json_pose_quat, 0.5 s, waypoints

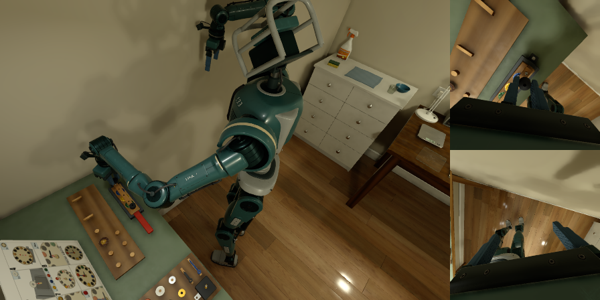R 328 -268 1274, 8 -2 -100, 0 -100 2, 110. L 557 285 942, 1 0 -100, -8 -100 0, 24. Base. Camera 31 741 1810, 11 -67 -73, -95 -28 11
{"right": {"position": [0.328, -0.268, 1.274], "rotation": [0.012, 0.999, -0.002, 0.041], "gripper": 0.110}, "left": {"position": [0.557, 0.285, 0.942], "rotation": [0.002, 0.999, -0.039, 0.003], "gripper": 0.024}, "base": [0.000, 0.000, 0.000]}

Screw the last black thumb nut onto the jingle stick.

{"right": {"position": [0.329, -0.268, 1.274]}, "left": {"position": [0.558, 0.284, 0.937], "rotation": [0.003, 0.999, -0.041, 0.004], "gripper": 0.016}, "base": [0.000, 0.000, -0.001]}
